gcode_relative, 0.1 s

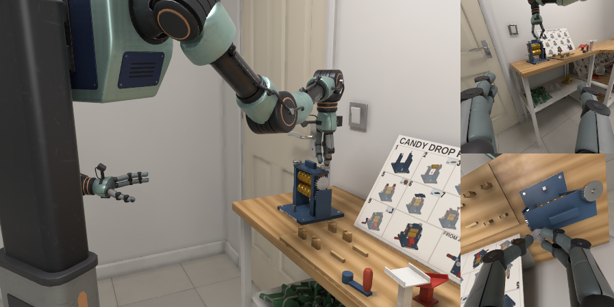R 614 -331 1040, 0 -1 -100, 82 57 0, 11, tips 0 -15 145, 12 14 146, -12 13 147. L 373 226 931, 44 -90 -2, -88 -43 -19, 126, tips 0 75 145, 12 -74 147, -12 -74 147. Base. Camera -523 -693 1339, 83 51 -23, 52 -85 -2

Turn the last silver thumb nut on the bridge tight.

T1 G91 G1 X0.6 Y-0.3 Z-0.1 A-0.1 B0.3 C11.5 S11.1
